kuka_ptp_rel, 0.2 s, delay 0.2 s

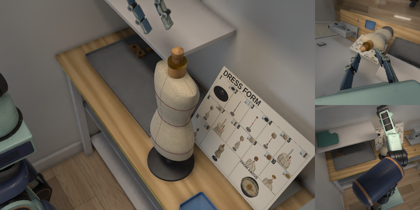R joints 64 -3 53 93 158 -71 143, 465 -183 583, 23 -44 -87, -45 74 -50, 56. Torso joints 442. Base. Camera 22 -837 1168, 38 54 -75, 83 -56 1

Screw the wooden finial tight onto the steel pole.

END
